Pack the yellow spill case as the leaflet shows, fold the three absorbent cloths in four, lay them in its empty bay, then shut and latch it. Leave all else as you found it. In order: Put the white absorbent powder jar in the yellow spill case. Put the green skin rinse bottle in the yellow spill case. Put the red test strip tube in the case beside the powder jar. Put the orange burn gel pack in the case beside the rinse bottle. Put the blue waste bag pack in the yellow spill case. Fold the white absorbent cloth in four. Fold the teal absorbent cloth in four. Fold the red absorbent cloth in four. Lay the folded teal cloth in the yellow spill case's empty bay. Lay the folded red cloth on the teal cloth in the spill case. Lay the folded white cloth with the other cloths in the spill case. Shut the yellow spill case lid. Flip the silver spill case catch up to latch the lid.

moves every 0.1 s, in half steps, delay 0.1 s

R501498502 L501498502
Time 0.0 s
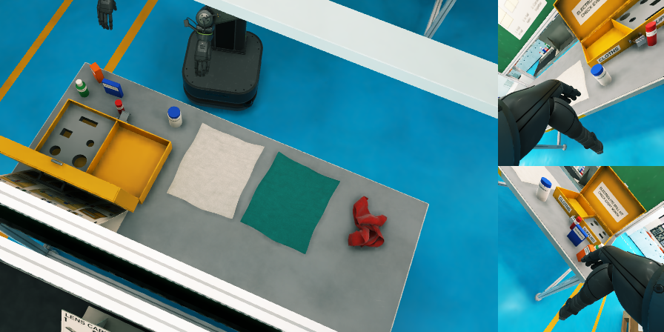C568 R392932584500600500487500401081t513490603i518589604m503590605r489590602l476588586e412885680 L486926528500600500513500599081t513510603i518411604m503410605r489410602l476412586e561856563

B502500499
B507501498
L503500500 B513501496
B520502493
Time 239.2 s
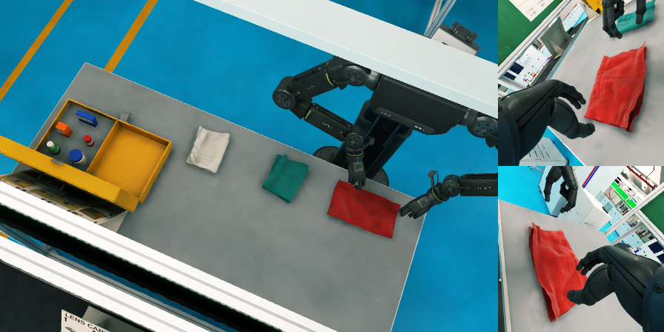C568 R642943412502600493528493404037t512514604i520564605m505564605r492534555l482533550e569889474 L689944382494600497589507545036t513485604i520436605m506437605r491466555l482467550e773858385

R555488463510460502500 L468488457505540491500
R543492470507468502500 L474490467502532493500
R527496483 L484494480
hold
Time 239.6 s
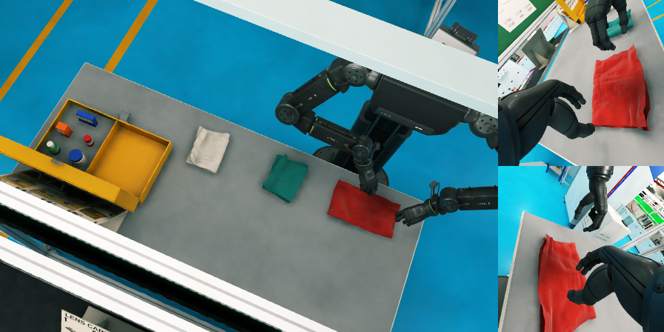C568 R651941406500600499549499413037t512514604i520564605m505564605r492534555l482533550e572891460 L684942375499600500597501524036t513485604i520436605m506437605r491466555l482467550e768855377

R506498501
R501498502500498500500
hold
hold
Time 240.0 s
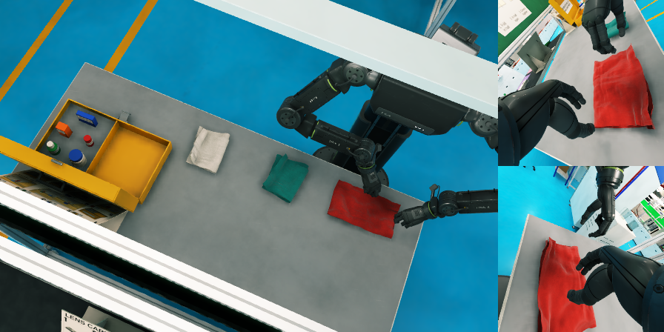C568 R653941405500600500552500415037t512514604i520564605m505564605r492534555l482533550e572891457 L683941374500600500598500520036t513485604i520436605m506437605r491466555l482467550e767855375

hold
R512500498500496500500 L496500501500508500500
R526502494499488498500 L492504499501516502500
R548506487499478498500 L485508494501528502500
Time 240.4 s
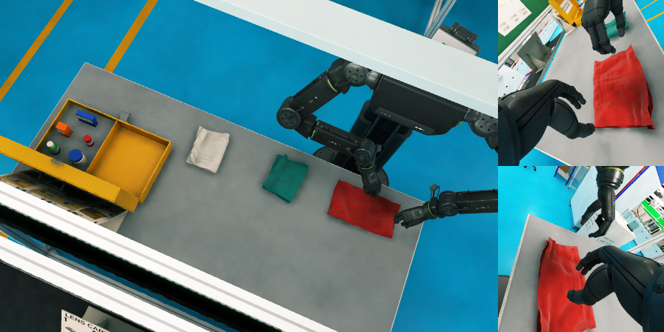C568 R653941404500600500553500415037t512514604i520564605m505564605r492534555l482533550e572891457 L683941374500600500598500520036t513485604i520436605m506437605r491466555l482467550e767855375

R565512481499470498500e533508440 L480514491500536503500
R574516477499466498500 L479520486500542503500
R575520475497464497500 L479524486500542503500
R570524479497464497500 L480528488500540503500
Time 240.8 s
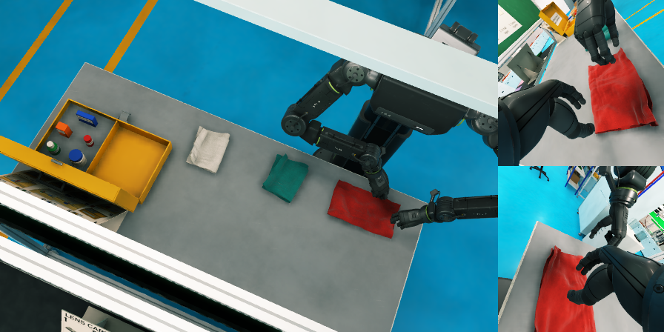C568 R662943402500600500564499423037t512514604i520564605m505564605r492534555l482533550e577893449 L680943373499600500600501502036t513485604i520436605m506437605r491466555l482467550e762853369

R565526481497466497500 L482530487500538503500
R556530483497468497500 L484532490498534501500
R549534484497472497500 L487534490498532501500
R543538486499474498500 L489536493498528501500
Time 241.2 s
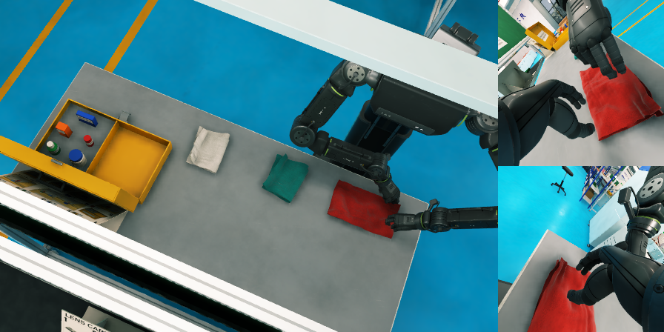C568 R673947398502600499577498436037t512514604i520564605m505564605r492534555l482533550e584893440 L677948371497600501598503481036t513485604i520436605m506437605r491466555l482467550e749849359

R536540487499478498500 L491540495500526500500
R530546489499480498500 L492546496501522502500
R525552490497480497500 L492550499501520502500
R521560491497482497500 L493556501501518502500e442536495
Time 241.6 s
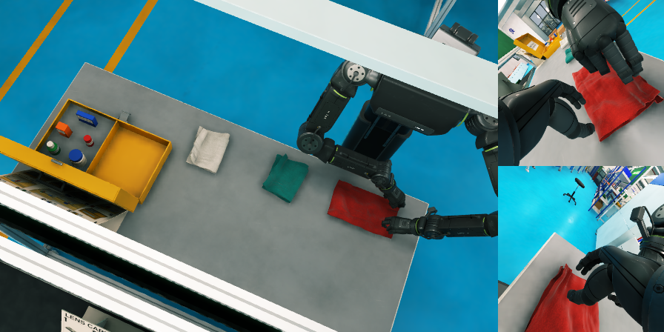C568 R679953395503600498585497447037t512514604i520564605m505564605r492534555l482533550e589893434 L676955369496600502594504467036t513485604i520436605m506437605r491466555l482467550e736848353

R518564493497484497500 L494558502498516501500e450542502
R512558496499488498500 L496552501498512501500e464540506
R507546497 L497542503500508500500e475534507
R503536500 L498532501
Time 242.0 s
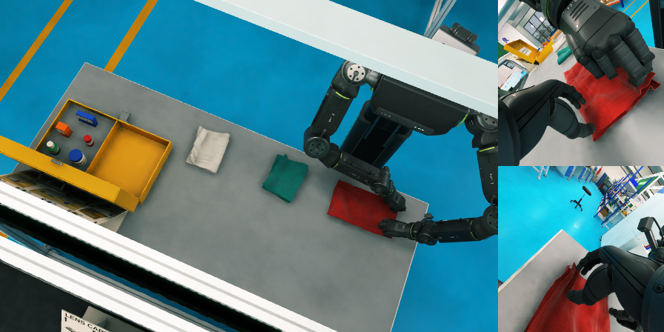C568 R682963394504600498589495455037t512514604i520564605m505564605r492534555l482533550e595893430 L675964369495600502591505459036t513485604i520436605m506437605r491466555l482467550e727854352

R501530502 L500528503500502500500
R500524503 L500524503
R498520504 L500520503
hold
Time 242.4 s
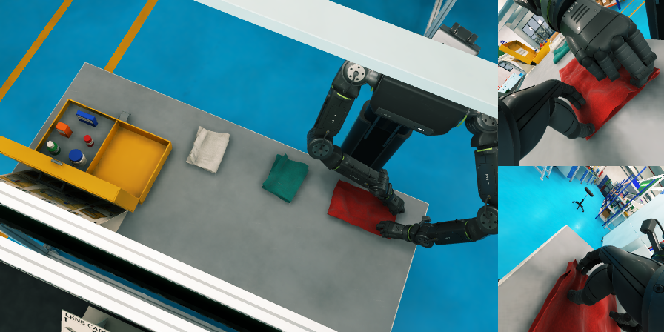C568 R683969394504600498590495457037t512514604i520564605m505564605r492534555l482533550e597894430 L675969369495600503590505457036t513485604i520436605m506437605r491466555l482467550e725858353

hold
R498506501
Rt502500501
hold
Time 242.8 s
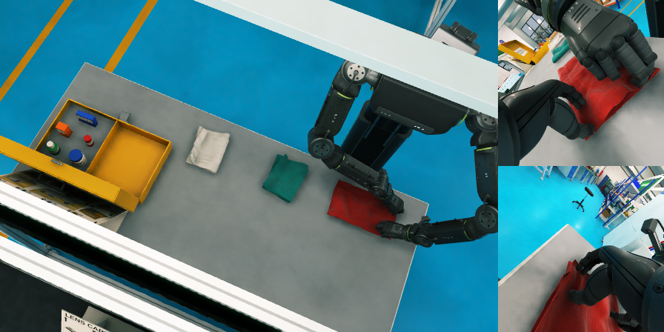C568 R683969394504600498590495457037t511515604i520564605m505564605r492534555l482533550e598894430 L675969369496600502590505457036t512485604i520436605m506437605r491466555l482467550e725859354

hold
Rt501502500i500498500m500497500 Lt500498500i500502500m500503500
Rt501504500m500498500 Lt500496500i500504500m500504500
Rt502513498i500494500m500494499r500500498l500501498 Lt500499500i500502500m500501500
Rt502521495i499491498m500491497l501500498 Lt501491499i500503500m500503499
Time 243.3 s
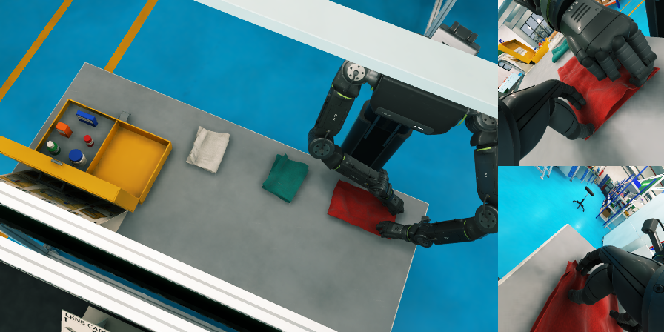C568 R683969394504600498590496457034t512515604i520562605m505562605r492534555l482533550e598894429 L675969369496600502590504457033t513485604i520438605m506439605r491466555l482467550e725859353

Rt503523494i499489498m500490497r500500497 Lt501482497i499506499m499507498r500500497l500500498
Ri499491498m500492498l501500498 Lt502476495i499509498m499510497l501500498
Rt500504500i500496500m500496500r500500498 Lt502480495i499509498m500509497
Rt499496502i500499500m500499501r500500498l500500498 Lt501491498i500506499m500506499r500500498l501499498
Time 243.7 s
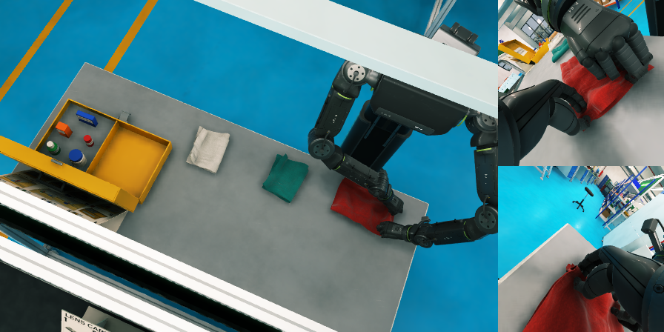C568 R683970394505600498590495457004t514536600i519553603m505552602r492534552l483533547e598894430 L675970369496600502590505457009t514468601i519445604m505446603r491466553l482467548e725859354

Rt499495503i500500501r500500498l500500498 Lt500501501i500502500m500502501r500500498
Rt499495502m500501501r500500498 Lt499506503i501500501r500500498l500500498
Rt500496502m500501501 Lm500500501l500500499
Rt500496501i501501500m500501501r499500500l500500501 Lt499506502i501499501m500498501
Rt499496502i501501501m500500501r499500506l500500505 Lt499507503i501498501m500499502r500500505l500501504
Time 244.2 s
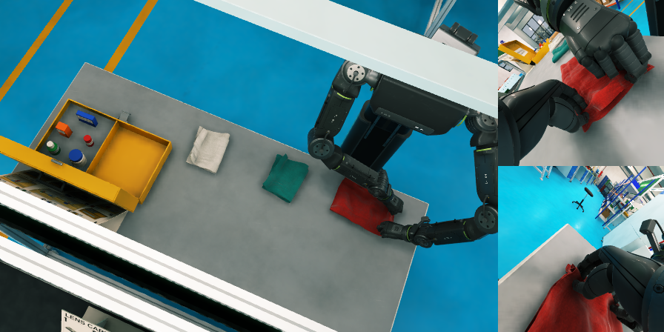C568 R683970394505600498590495457008t513531603i519552604m505552604r492534550l482533545e598894430 L674970369495600503590506457005t514466602i519448604m505449603r492466551l482466546e725860354

Rt500499501m500501501r500500505 Lt499505502i500498501m500498501
Rt501507498i500497499m500497499r500501502l500500502 Lt500496499i499502499m500503499r500500502l500501502
Rt502516494i499492498m499492497r500500498l500500498 Lt501487495i499508498m500507497r500500498l500500498
Rt502516493i499491497m499491496l501500498 Lt501485494i499509497m500508496l501500498
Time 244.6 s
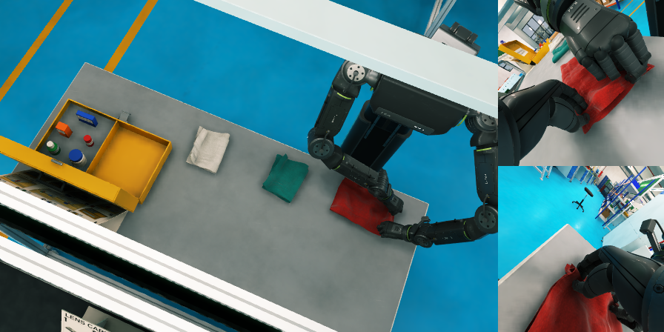C568 R683970394505600498590495457005t513533602i520551604m505551604r492534554l482533549e598894430 L674970369495600503590505457005t514466602i519448604m505449604r492466554l482467549e725860354

Rr500500498l501500498 Lm500506498r500500498l501499498
Rt502512495r500500498l501501498 Li499507498m500506498r500500498l501499498
Rr500500498l500500498 Lr500500498
Ri498492498m500493498r500500498l500500498 Lt501489496i499508498r500500498l500500498
Rt502513494r500500498l500500498 Lt501488495m499507497r500500498l500500498
Rr500500498 Li499508497r500500498
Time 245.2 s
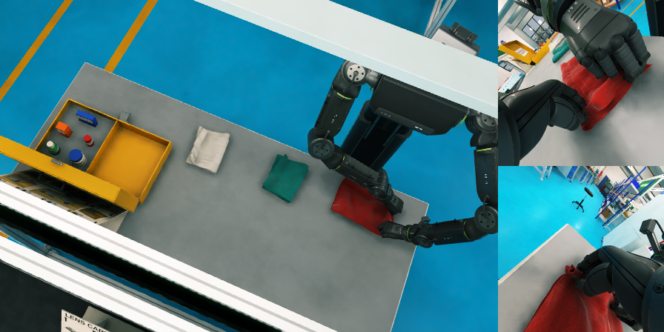C568 R683970394505600498590494457000t513537602i519550604m504549604r492533550l482533545e598894430 L674970369495600503590506457000t514462601i519450604m505452604r492466550l482466545e725860354

Ri499491497m500492497r500501498l500501498 Li499509497r500499498l500499498
Rt502514494 Lt501488494m500507497
Lr500499499
Rr500501499l500501499 Lt501487494r500499499
R497500503m500492496 L500498503e508502504
R497496503t502515493 L500494503e513500503
R497490503r499501499 L500490503i498509497r499499499
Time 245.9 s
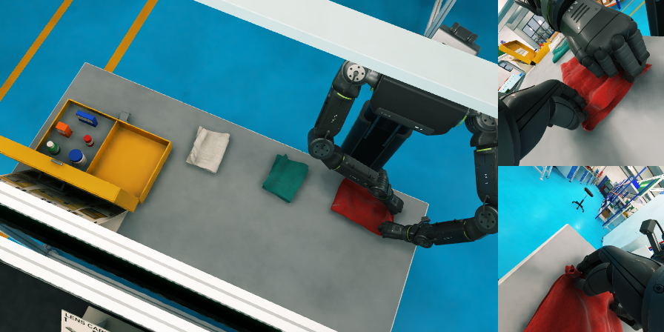C568 R683970394505600498590494457000t513537602i520549605m505548604r492535547l482535543e598894430 L674970369495600503590506457000t515462601i520450605m505454603r492465547l482465543e725860354

R497484503 L498484504
R495478504 L495478504i498510497m499507497
R492474506r500501500 L492474506
R491472508 L489472506m500507497
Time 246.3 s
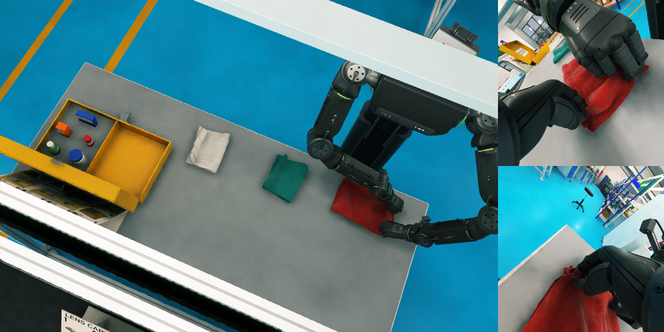C568 R682968394505600498590495457000t513537602i520549605m505548604r491536547l482535542e597894430 L674968369495600503590505457000t514462602i519450605m505454603r491464547l482465543e727859354

R489472506e478488492 L489472506t501486494
L491478505
R495488504 Li499510496
L498494504t501485493m499507497
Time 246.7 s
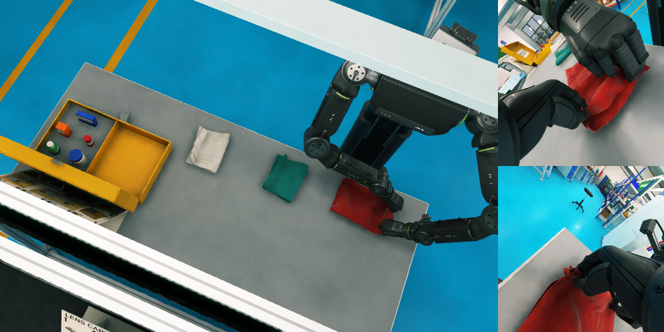C568 R681964394504600497590495457000t513537602i520549605m505548604r491536547l482535542e594892429 L673964370495600502590505457000t515462602i519450605m505455604r491464547l482465543e728855353

Li498511496
Lt500485493m499508496
hold
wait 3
R498500504
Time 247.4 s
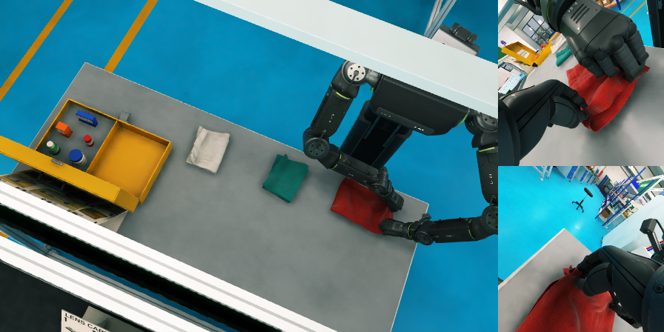C568 R681963394504600498590495457000t513537602i520549605m505548604r491536547l482535542e593892429 L673963370495600503590505457000t515461602i520450605m504456604r491464547l482465543e728855353

hold
hold
R500498503
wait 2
R495490504 L495490504
R488478507 L489478506
R477464513 L478462510
R467452516 L467452516
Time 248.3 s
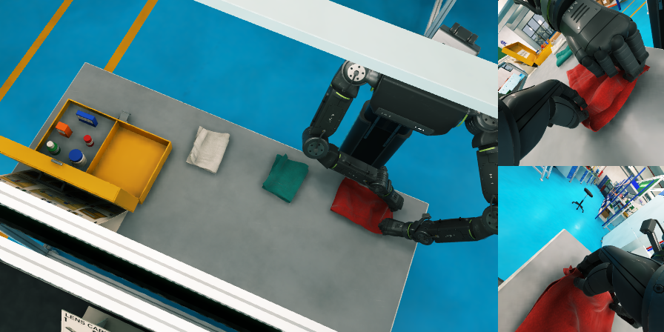C568 R680962395504600498590495457000t513537602i520549605m505548604r491536547l482535542e592892429 L672962370495600503590505457000t515461602i520450605m504456604r491464547l482465543e728854352

R457450520 L455450521
R449452523 L449452523
R442460527500500497500 L439458526497498497500
R437466530499502496500 L431466530498498494500
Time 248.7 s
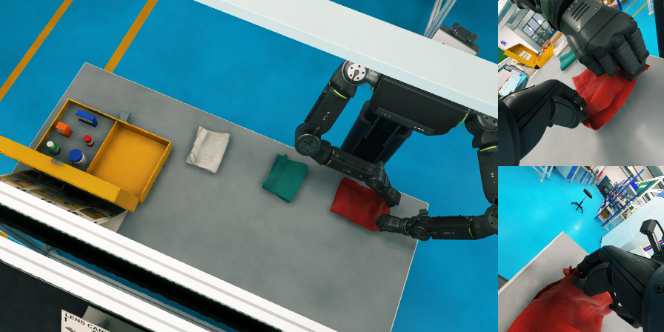C568 R675955397504600497590495457000t513537602i520549605m505548604r491536547l482535542e584889431 L666955372495600502590505457000t515461602i520450605m504456604r491464547l482465543e726850351

R431476532498502494500 L425476532495498491500
R430486534497504493500 L425486535495498491500
R430498534495504491500 L425498535494496489500
R434508533495504491500 L428508532496496488500
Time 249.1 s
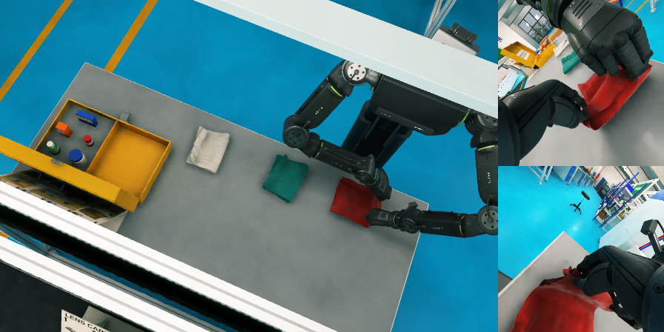C568 R664950402507600496589492456000t513537602i520549605m505548604r491536547l482535542e574886438 L656951376499600501591501458000t515461602i520450605m504456604r491464547l482465543e719849349

R445514527497502493500 L442512527494496489500
R458516521498502494500 L457514520
R474512513 L473510514496498495500
hold
